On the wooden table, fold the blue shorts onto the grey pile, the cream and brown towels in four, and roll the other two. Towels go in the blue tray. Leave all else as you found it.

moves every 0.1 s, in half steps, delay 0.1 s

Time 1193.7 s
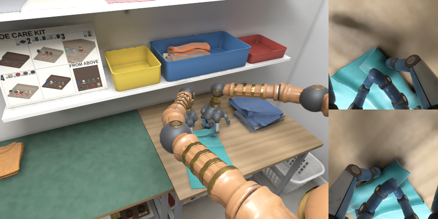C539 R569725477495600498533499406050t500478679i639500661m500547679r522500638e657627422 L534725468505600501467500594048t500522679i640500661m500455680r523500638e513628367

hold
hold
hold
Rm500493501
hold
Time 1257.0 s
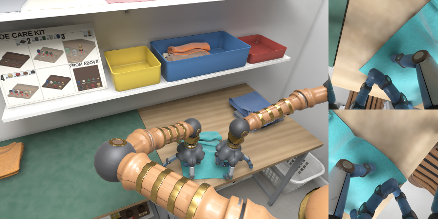C539 R577726408495600500506500400055t500463679i639500661m500537679r522500637e677619426 L535726407505600500495500600055t500537679i640500661m500463679r523500638e473612332

hold
hold
L501500499
R501502499 L501502499
hold
hold
L501502499
L501504499
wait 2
Lt500489501m500507501
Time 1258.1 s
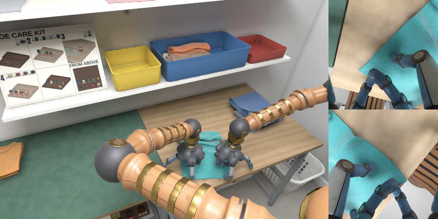C539 R577726408495600500506500400055t500463679i639500661m500537679r522500637e677619426 L535726407505600500495500600054t500537679i640500661m500463679r523500638e473612332

hold
Lt500487500m500507501
Lt500493499m500507500
Lm500508499
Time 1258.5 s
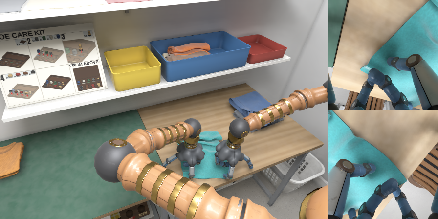C539 R577726408495600500506500400055t500463679i639500661m500537679r522500637e677619426 L535726408505600500494500600035t500524680i640500661m500470680r523500638e473612332

hold
hold
hold
hold
Rt500511501m500493501
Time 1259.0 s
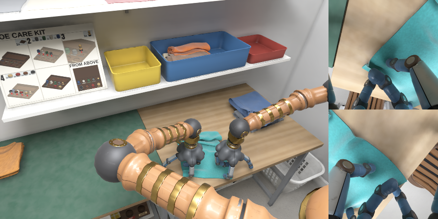C539 R577726408495600500506500400055t500463679i639500661m500537679r522500637e677619426 L535726408505600500494500600026t500522679i640500661m500477678r523500638e473613332

hold
Rt500513500m500493501
Rt500507499m500492500
Rm500491499
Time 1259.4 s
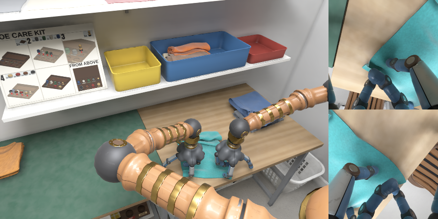C539 R577726408495600500506500400038t500474680i639500661m500531680r522500637e677619426 L535726408505600500494500600025t500522679i640500661m500477678r523500638e473613332

hold
hold
hold
hold
